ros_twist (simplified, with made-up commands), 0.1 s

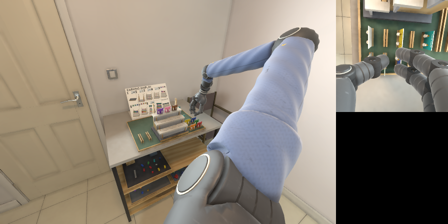R 334 -1005 140, 23 5 -97, 81 -57 16, 9, tips 0 -16 177, 15 15 178, -15 15 178. Base. Head -62 28. Camera 93 -91 653, 41 -77 -48, -88 -47 0

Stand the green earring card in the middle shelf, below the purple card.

twist: {linear: {x: -0.072, y: -0.071, z: -0.124}, angular: {x: 0.05, y: 0.09, z: 0.01}}
gripper: {position: 0.009}
thumb: {thumb_x: 0.000, thumb_y: 0.000, thumb_z: 0.000}
index: {index_x: 0.000, index_y: 0.000, index_z: 0.000}
middle: {middle_x: 0.000, middle_y: 0.000, middle_z: 0.000}
cmd_vel: {linear: {x: 0.000, y: 0.000}, angular: {z: 0.00}}
head: {pan: 0.00, tilt: 0.00}
